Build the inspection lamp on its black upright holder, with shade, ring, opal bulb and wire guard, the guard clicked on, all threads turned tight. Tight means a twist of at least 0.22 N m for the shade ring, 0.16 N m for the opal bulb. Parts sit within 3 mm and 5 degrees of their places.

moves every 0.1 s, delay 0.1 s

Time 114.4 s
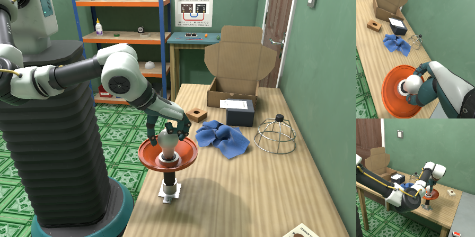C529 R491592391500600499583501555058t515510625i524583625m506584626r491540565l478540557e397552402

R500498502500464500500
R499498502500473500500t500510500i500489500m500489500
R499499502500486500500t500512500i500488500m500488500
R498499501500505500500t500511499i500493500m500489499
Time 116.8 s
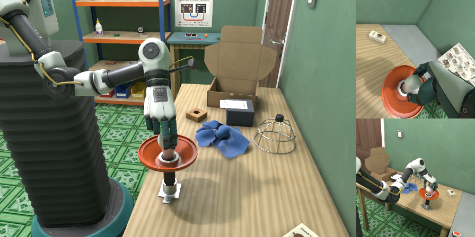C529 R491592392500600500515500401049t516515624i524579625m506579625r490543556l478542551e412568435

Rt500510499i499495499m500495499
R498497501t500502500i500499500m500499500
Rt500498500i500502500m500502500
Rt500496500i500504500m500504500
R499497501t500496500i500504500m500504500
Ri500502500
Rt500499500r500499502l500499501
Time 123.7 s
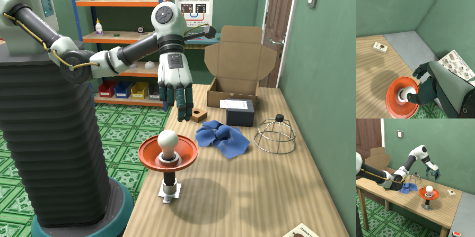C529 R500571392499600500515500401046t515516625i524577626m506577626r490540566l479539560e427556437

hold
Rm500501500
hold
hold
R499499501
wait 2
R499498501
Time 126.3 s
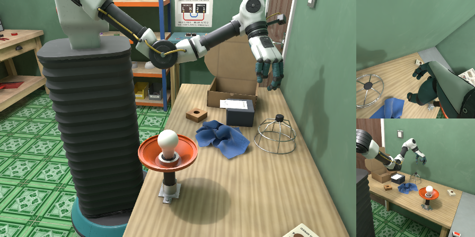C529 R573572441499600500533500406047t515516625i524577626m506578626r490540566l479539560e491556471

B513503507
hold
hold
hold
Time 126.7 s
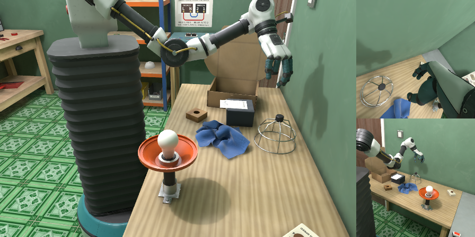C529 R577572445499600500535500406047t515516625i524577626m506578626r490540566l479539560e494557473

hold
hold
hold
hold
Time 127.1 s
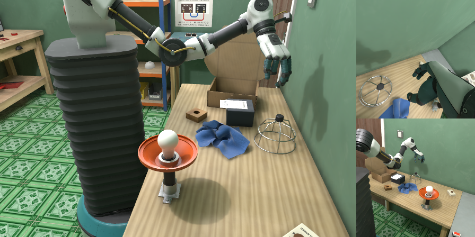C529 R576572444499600500535500406047t515516625i524577626m506578626r490540566l479539560e495556474

hold
hold
hold
hold
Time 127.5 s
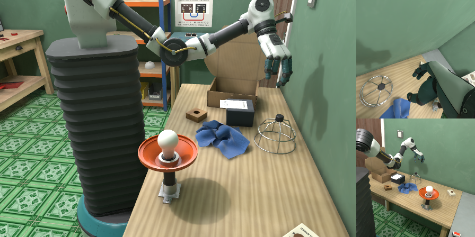C529 R576572444499600500535500406047t515516625i524577626m506578626r490540566l479539560e495556474

R504508504500496500500
R511520508500491500500
R516533511500487500500
R519541513500483500500
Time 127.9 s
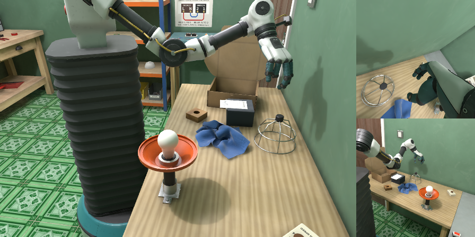C529 R579578446499600500542501409047t515516625i524577626m506578626r490540566l479539560e494558475

R520545514500481499500
R520544515500482499500
R515536512500485498500
R510525509500489498500
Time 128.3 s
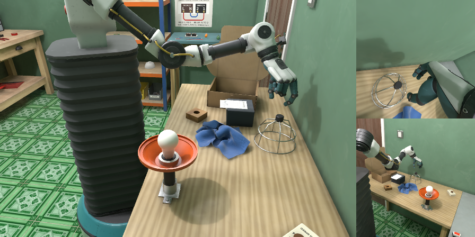C529 R588596451498600500564501423047t515516625i524577626m506578626r490540566l479539560e493559478

R505513506500493499500
R502504503
R500499501500499499500
hold
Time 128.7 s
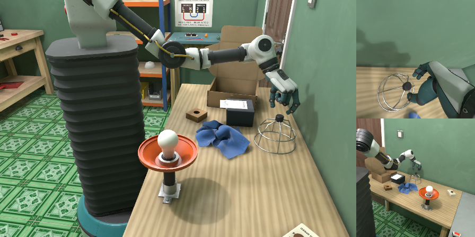C529 R591602453499600500570500429047t515516625i524577626m506578626r490540566l479539560e493559479

hold
R498498501
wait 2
R499506501
R499514501
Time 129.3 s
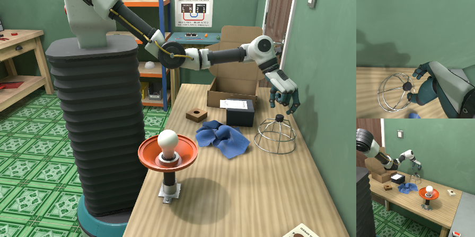C529 R591602453500600500570500429047t515516625i524577626m506578626r490540566l479539560e493560479

R499518501
R499516501
R499511501
R499506500
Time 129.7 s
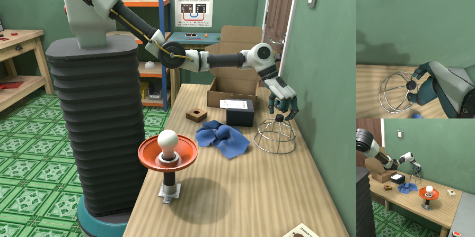C529 R591611453500600500570500429047t515516625i524577626m506578626r490540566l479539560e493560480

R498502500
hold
hold
Rt500505500i500494500m500495500
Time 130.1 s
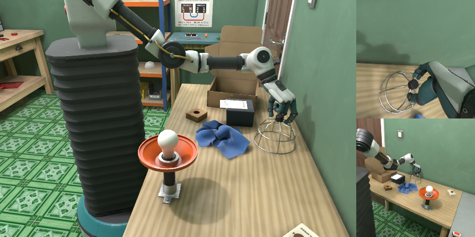C529 R591612453500600500570500429047t515516625i524577626m506578626r490540566l479539560e493560480

hold
Rt500505500i500494500m500495500
Rt500505500i500493500m500495500
Rt500505500i500493500m500495500
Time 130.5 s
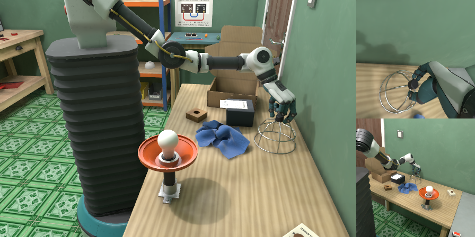C529 R591612453500600500570500429032t515522625i524568626m506570626r490540566l479539560e493560480

Rt500505500i500493500m500495500
Rt500505500i500493500m500495500
Rt499505500i500493500m500495500
Rt499501500i500498499m500494500
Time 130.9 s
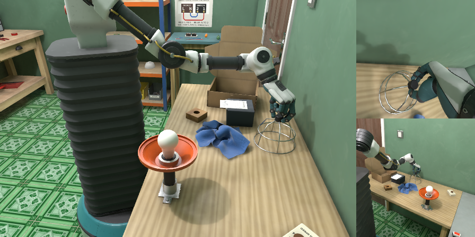C529 R591612453500600500570500429023t515526625i524563627m506565626r490540566l479539560e493560480

Rm500494500
Rt500504499i499497499m500499500
Rt501510498i499492499m500498499r500500499
Rt501516496i499490498m500496497r500500497l500500497
Rt501519495i498489497m500493497
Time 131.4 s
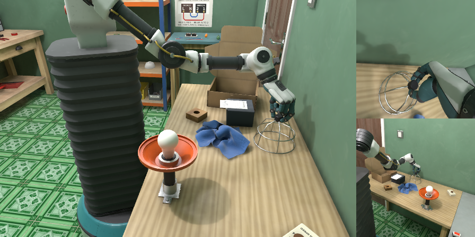C529 R591612453500600500570500429022t515526625i524562626m506562626r490540565l479539559e493560480

R499496501m500494497r500500497l501500497
R499493501t502518495r500500497l501501498
R499487501l501501498
R498482500r500500497l500500498
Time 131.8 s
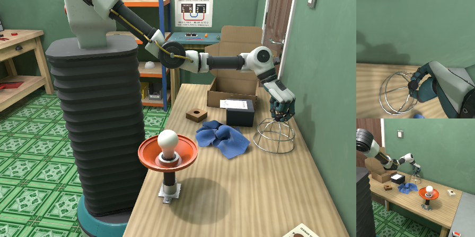C529 R591610453500600500570500429020t514527625i524562626m506562625r490540561l479540556e492560479

R498476500l500500498
R499471501r500501497l500500498
R499467501
R498467501r500501498l500501498
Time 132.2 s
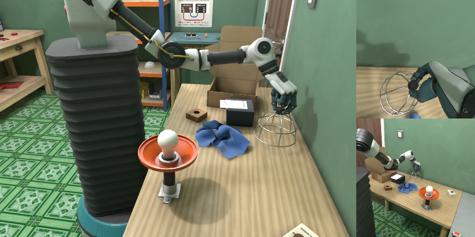C529 R591601453500600500570500429020t514527625i524562626m506562625r490540558l479540553e493559478

R496463501
R492454502500500501500
R487446502r499501499l500501499
R485445503
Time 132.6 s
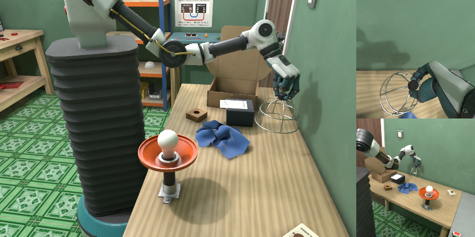C529 R588581454500600500570500429020t514527625i524562626m506562625r490541557l478541551e494558477

R484446503
R483445502t503517495r500502499
R482445502
R482446502
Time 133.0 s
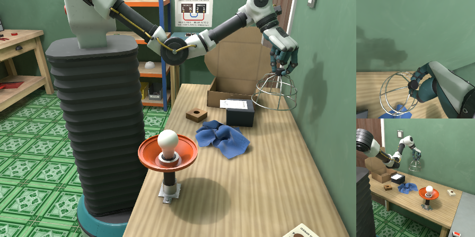C529 R582562454500600500570500429020t515527625i524562626m506562625r490543556l478542551e497554476

R483451502
R485460502500500500500
R489473502
R495487501
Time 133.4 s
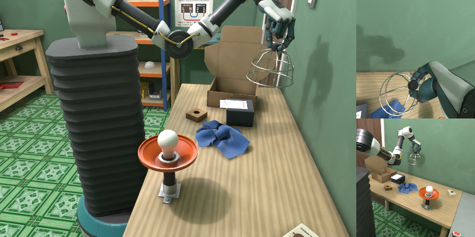C529 R576544455500600500570500429020t515527624i524562626m506562625r490543556l478542551e500549476

hold
hold
hold
B498500496
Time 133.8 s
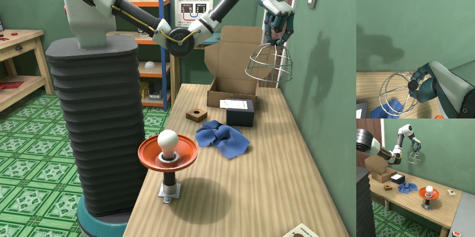C529 R576543455499600500570500429020t515527624i524562626m506562625r490543556l478542551e500549476

B492499485
R497497501 B484498470
B476498455
B469498442
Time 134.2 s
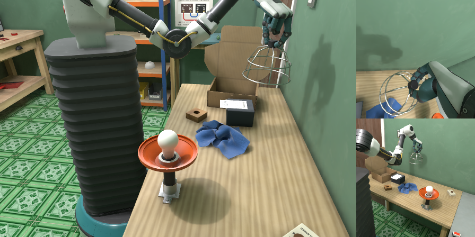C529 R568543444499600500566500425020t515527624i524562626m506562625r490543556l478542551e490549467

B464498434
B463498431
B463498432
B466498436
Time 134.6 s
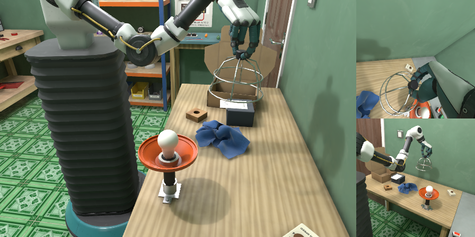C529 R531543411500600500549500413020t515527624i524562626m506562625r490543556l478542551e460549449

B472498446
B478498457
B486499474
B494500488
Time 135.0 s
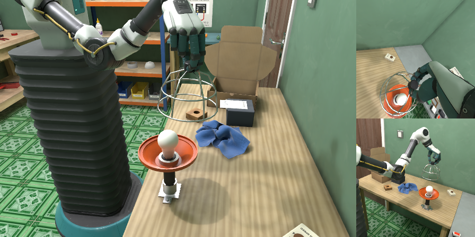C529 R500542392500600500535500406020t515527624i524562626m506562625r490543556l478542551e440548442

hold
hold
hold
hold
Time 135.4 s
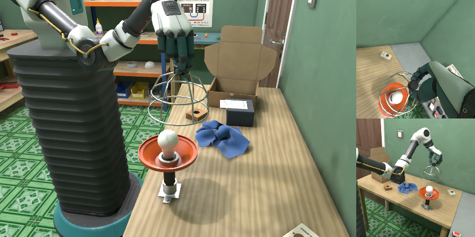C529 R501543391499600500535500406020t515527624i524562626m506562625r490543556l478542551e440548441

hold
hold
hold
hold
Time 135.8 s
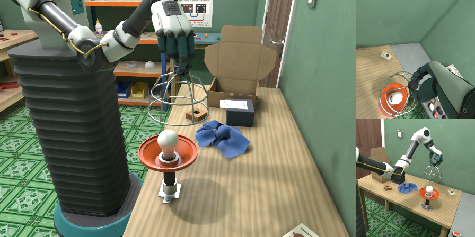C529 R500543391500600500535500406020t515527624i524562626m506562625r490543556l478542551e440549441

Rt504517496
hold
R497500501500497499500
R494504500500490499500
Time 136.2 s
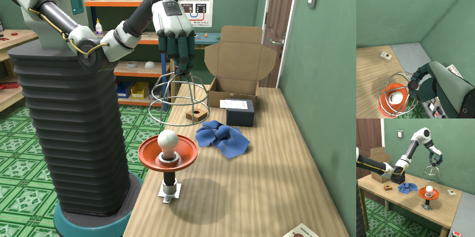C529 R500543391500600500535500406020t516527625i524562627m506562625r490543556l478542551e439549441

R490509499500483498500
R488513499501476497500
R486516501500472497500t501517495
R485516502500471498500
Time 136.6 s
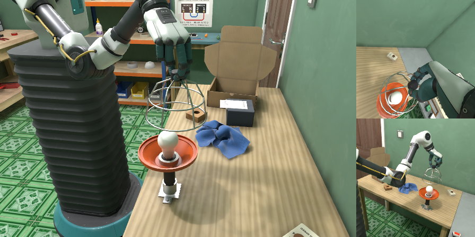C529 R496548390502600501559499419020t516527625i524562627m506562625r490543556l478542551e424556431

R487520504500474498500
R490527504500480499500
R494530504500488499500
R498527503
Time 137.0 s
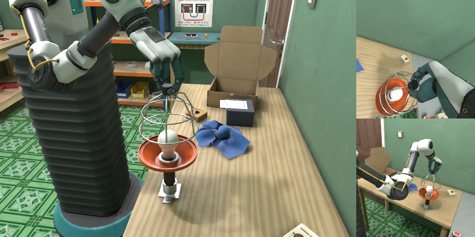C529 R492559391504600501582498443020t515527625i524562627m506562625r490543556l478542551e405558421

R500519502
R500510501500500500500
R499503501
R499500501
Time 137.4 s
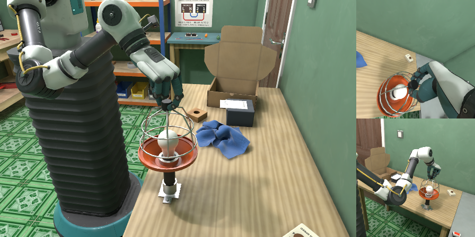C529 R492566391504600501583497445020t515527625i524562627m506562625r490543556l478542551e402560421

hold
hold
hold
R503505499503500504500
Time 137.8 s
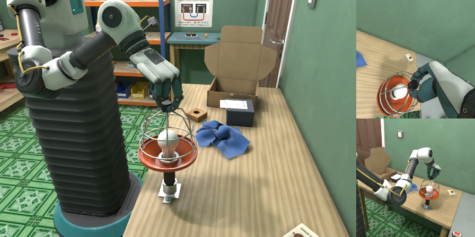C529 R491567391504600502583497445020t515527625i524562627m506562625r490543556l478542551e402560421

R505511498506500507500
R504513499505500506500
R501510500
R501505500
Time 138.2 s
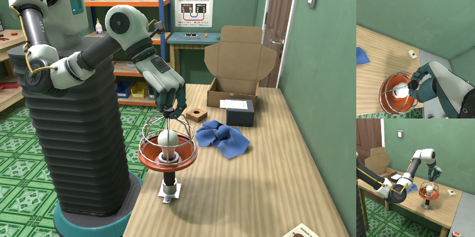C529 R493572391497600508583507445020t515527625i524562627m506562625r490543556l478542551e407561424

R502500499
R503498499
R503499499
R500500501499500498500
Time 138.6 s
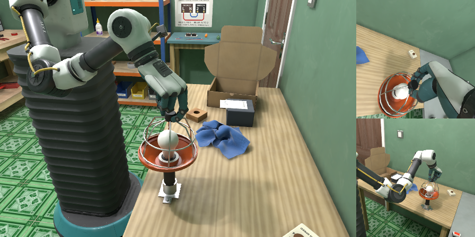C529 R494573390497600508583507445020t515527625i524562626m506562625r490543556l478542551e409561424

R497500503498500496500
R495502504497500496500
R494502504497500496500
R494502505498500496500
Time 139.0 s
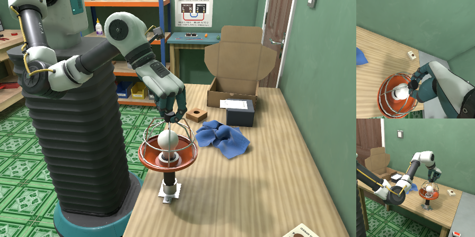C529 R493574390502600504583501445020t515527625i524562627m506562625r490543556l478542551e403562423

R495502505
R497502504499500499500
hold
hold
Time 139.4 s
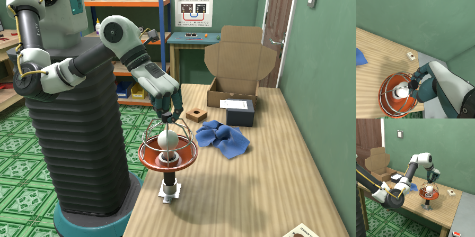C529 R491574391505600502583497445020t515527624i524562626m506562625r490543556l478542551e399563423

hold
R500504501t503526492i498484494m499490496r500500501l501500501
R500507501t505537485i496478491m499484493
R500511501t505539484
R500515501t505539483m500485493
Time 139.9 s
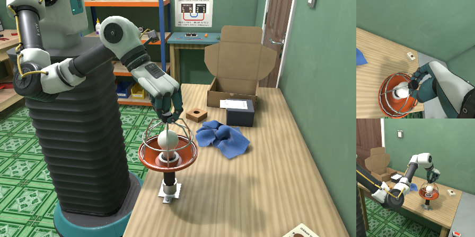C529 R491575391505600502583497445019t515527624i524561626m505561625r490543557l479542551e399563423

R500519501t505539483i497478491m500484492r500500499l500500499
R500522500
R500522500
R501521501
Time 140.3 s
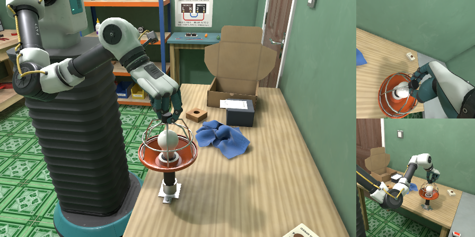C529 R491575391506600501583496445018t515528624i525561626m506561625r490543556l478542551e399563423

R501515501
R501508501
R501503502
R501500502
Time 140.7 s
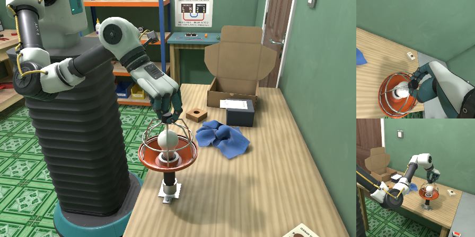C529 R491575391505600503583498445018t515528624i526561626m506561625r490543556l478542551e399563423

R501499502
hold
hold
R501496502t503533487i495482493m499487494
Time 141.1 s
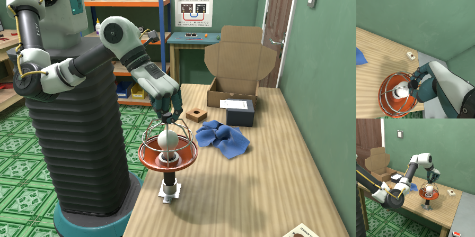C529 R491575391504600503583498445018t515528624i526561626m506561625r490543556l478542551e399563423

R501493502t502528490i496484494m500489495
Rt502525492i497485495m500490496
Rt502523493i497486495m500491496
Rt502522494i497488496m500492497
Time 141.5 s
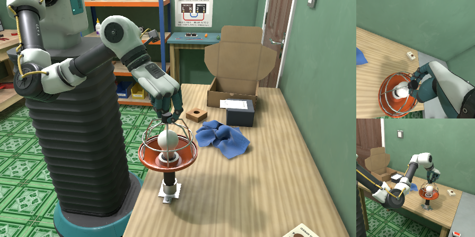C529 R491575391504600503583498445020t515527625i525561626m506561625r490543556l478542551e400563423

Rt502521494i497489496m500493497
Rt501516496i498491497m500495498
R500496502t500505499i500497499m500498499
R500498502t500499500i500501500m500501500
Rt500497500i500503500m500503500
R499498501t501496500i500506500m500505500
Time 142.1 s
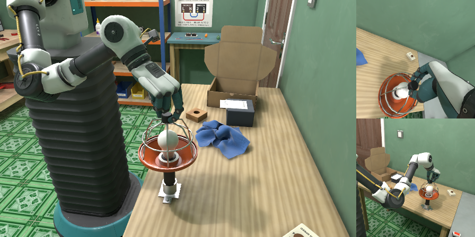C529 R492574392505600502583497445025t514523625i524563626m506564625r490543556l478542551e400563423

R499495501t501486499i500518499m500517499r500498504l500498504
R498491501t501483499i500522499m500521500r500499504l500499503
R498484501t500488499r500498507l501498506
R497477503t500495500i499507500l500499503
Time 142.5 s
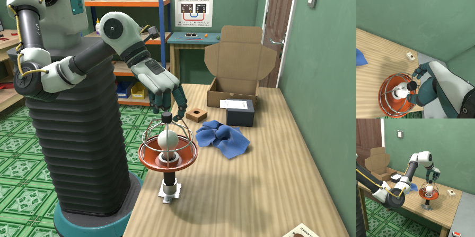C529 R491571391504600502583498445061t515508624i524584625m506584625r490541560l478540555e400562422

R492470506r500500503l500500503
R487466509r500500502l500500502
R486466510t500501500r500500502
R488470510
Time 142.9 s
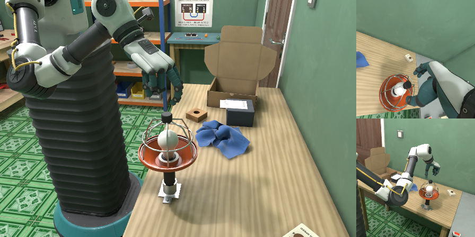C529 R486557395505600502583497445063t515508625i524586626m506586625r490541565l478539558e399556416

R492481507r500500502l501500501
hold
R500498501
hold
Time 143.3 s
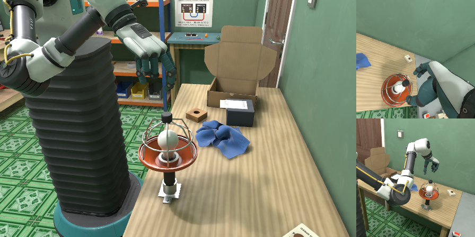C529 R485554395504600503583498445063t515508624i524586626m506586625r490541566l479539559e398554414

hold
hold
hold
hold
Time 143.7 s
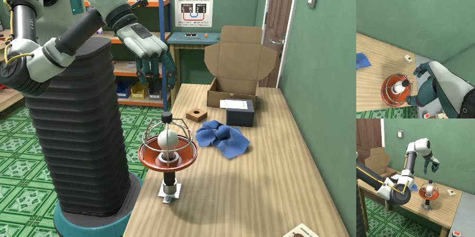C529 R485554395504600503583498445063t515508624i524586626m506586625r490541566l479540559e398554414

hold
hold
hold
hold
